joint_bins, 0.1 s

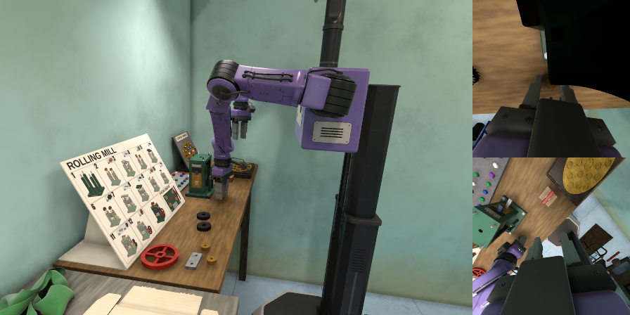R joints 98 68 82 134 58 106 -109, 370 -210 232, 0 0 -100, -63 -78 0, 40. L joints 99 -1 45 93 -66 -52 84, 406 -15 24, 0 0 -100, -27 -96 0, 39. Torso joints 823. Base. Camera 214 1000 452, 13 -96 -25, -99 -15 4

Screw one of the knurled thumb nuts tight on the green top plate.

128 128 128 128 128 128 128 107 128 128 128 128 128 127 128 105 128 128 128 128
